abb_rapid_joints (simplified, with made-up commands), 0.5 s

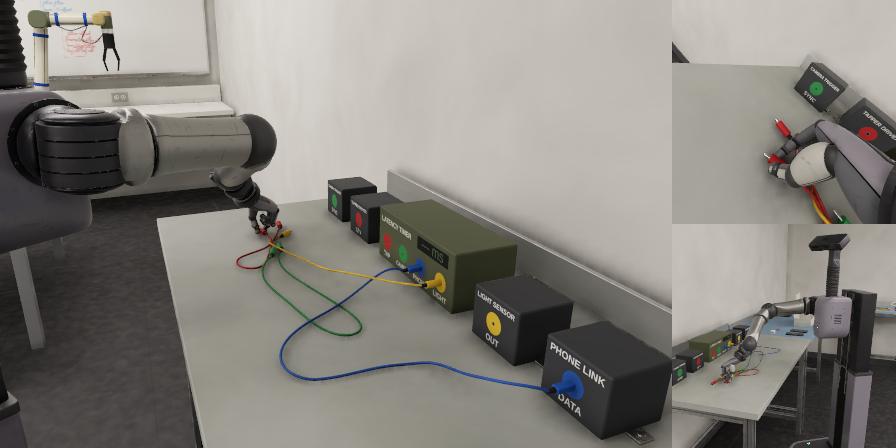R joints 86 6 65 70 50 52 -69, 602 99 833, 8 28 -96, 96 -29 0, 0, tips 11 31 104, 13 51 106, 5 37 56, -8 34 50. Torso joints 778. Base. Camera -256 -842 1292, 73 60 -33, 63 -78 -1
MoveAbsJ [86.2,5.6,65.2,70.4,50.0,52.3,-68.5], v10, fine, tool0;
g_MoveTo 0.0;
Set_thumb [11.3,31.4,104.1];
Set_index [13.2,50.6,105.5];
Set_middle [5.3,36.6,56.4];
Set_ring [-8.3,33.6,50.3];
Set_torso [777.8];
Set_base [0.0,0.0,0.0];

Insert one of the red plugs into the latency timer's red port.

MoveAbsJ [85.1,3.4,65.3,67.2,50.4,47.4,-73.0], v50, fine, tool0;
g_MoveTo 0.4;
Set_thumb [11.1,29.7,104.1];
Set_index [13.1,52.4,105.6];
Set_middle [5.2,36.6,55.5];
Set_ring [-8.4,33.6,49.5];
Set_torso [778.7];
Set_base [0.1,-0.1,0.0];
